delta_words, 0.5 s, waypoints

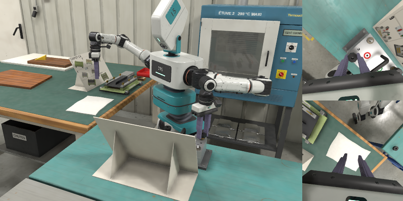R -355 499 1700, 0 100 0, 11 0 -99, 45. L 255 614 1113, 0 100 0, -83 0 -56, 34. Base. Camera 1622, 1 37 93, 100 -1 0

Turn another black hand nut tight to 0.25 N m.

R right 0 tipaway 0 L right 0 cw 22 close 12 B500500500
